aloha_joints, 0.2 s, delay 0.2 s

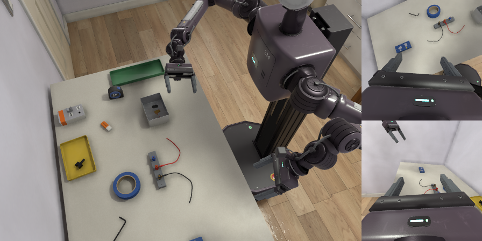R joints 44 69 -62 120 -13 32 -131, 436 -39 249, 13 99 -8, 97 -11 23, 97. L joints 95 135 -62 139 -70 23 -100, 318 424 309, 64 -13 -75, -38 -91 -18, 103. Torso joints 707. Base. Camera 628 682 1199, -13 -52 -85, -96 28 -2
[1.651, 2.354, -1.079, 2.434, -1.216, 0.407, -1.745, 0.94, 0.766, 1.210, -1.078, 2.099, -0.232, 0.552, -2.285, 0.89, 0.707, 0.000, 0.000, 0.000]

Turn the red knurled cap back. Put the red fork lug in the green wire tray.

[1.420, 1.880, -0.996, 2.340, -1.298, 0.155, -1.537, 0.31, 0.704, 1.072, -1.104, 2.176, -0.158, 0.052, -2.199, 0.26, 0.707, 0.000, 0.000, 0.000]
